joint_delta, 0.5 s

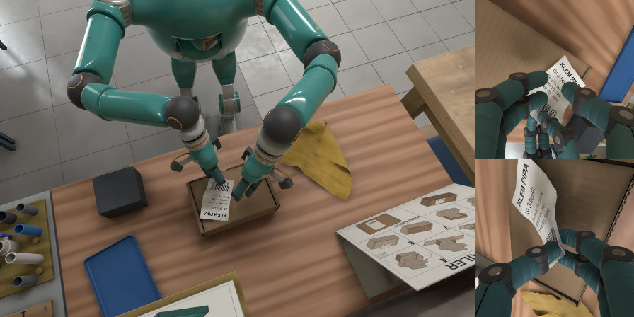R joints 121 39 -57 79 -106 85 38, 657 26 915, 39 24 -89, -80 -39 -46, 0, tips 0 -2 143, 12 12 149, -12 9 147. L joints 124 48 -56 61 -90 86 -5, 707 82 959, 29 -34 -90, 62 -65 44, 13, tips 0 16 146, 12 -15 147, -12 -14 147. Torso joints 304. Base. Camera 878 43 1646, -36 5 -93, 11 99 1

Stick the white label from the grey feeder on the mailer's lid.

R487518538489552478406500t500504498i500495498m500492496 L483536506567504502532500t500500500i500500500m500499500 B500500500
